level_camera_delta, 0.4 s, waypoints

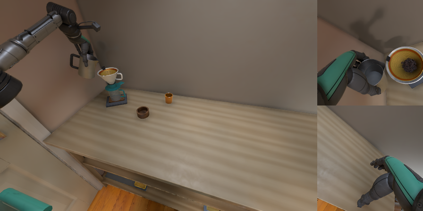R 498 247 91, 0 100 0, 26 0 96, 96, tips 15 -12 123, 21 106 124, 4 106 125, -13 107 122, -28 104 102. L -376 196 617, -17 98 -3, 18 0 -98, 71, tips 15 -3 126, 21 -89 126, 5 -89 126, -12 -86 121, -27 -88 109. Base. Head 15 33. Camera 479, -2 64 77, 100 3 0

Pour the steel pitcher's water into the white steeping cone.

R501500499 L518492502496501523485t499477500i499519499m501511499r500500500l500499499 B500500500
